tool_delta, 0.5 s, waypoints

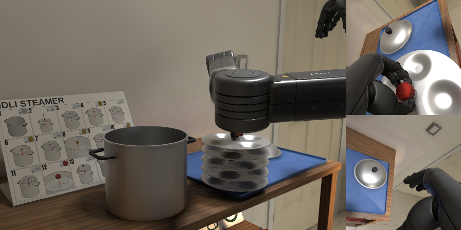R 483 -57 1058, 0 100 0, -32 0 95, 96, tips 15 -12 123, 21 106 124, 4 106 125, -13 107 122, -28 104 102. L 183 229 966, 0 100 1, -44 0 -90, 22, tips 16 -25 124, 25 -63 125, 5 -62 124, -10 -43 56, -22 -42 50. Base. Camera 403, 0 18 98, 100 0 0

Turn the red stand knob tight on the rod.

R501501500500500500500 L499503510500501567485t503464486i495519493m500516493r500500500l500500500
